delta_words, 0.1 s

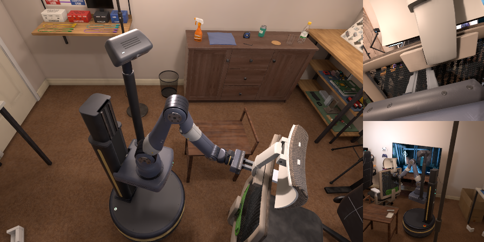R 390 828 464, 91 -5 -41, -41 0 -91, 15. Base. Camera 1783, 3 74 67, 100 -4 0

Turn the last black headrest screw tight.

R right 9 up 1 tipaway 0 B500500500
